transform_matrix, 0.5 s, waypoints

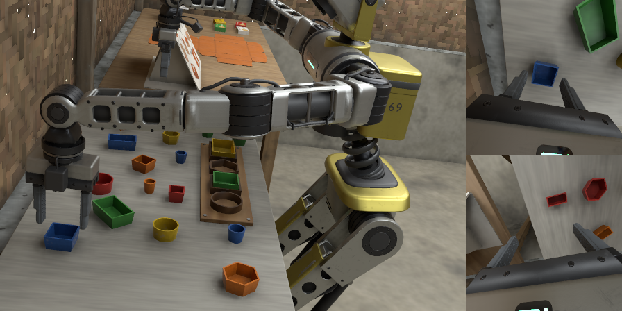R 460 -378 133, 0 0 -100, 0 100 0, 110. L 585 386 53, 0 -1 -100, -100 9 0, 65. Base. Camera 400 1233 581, -10 -91 -40, -99 5 14
right matrix: -1.000 0.003 0.001 0.460 0.003 1.000 -0.003 -0.378 -0.001 -0.003 -1.000 0.133; gripper: 0.110
left matrix: -0.089 -0.996 -0.001 0.585 -0.996 0.089 -0.005 0.386 0.005 0.001 -1.000 0.053; gripper: 0.065
base: 0.000 0.000 0.000

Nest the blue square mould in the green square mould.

right matrix: -1.000 0.003 0.001 0.461 0.003 1.000 -0.003 -0.378 -0.001 -0.003 -1.000 0.132
left matrix: -0.071 -0.997 0.000 0.585 -0.997 0.071 -0.002 0.386 0.002 0.000 -1.000 0.034
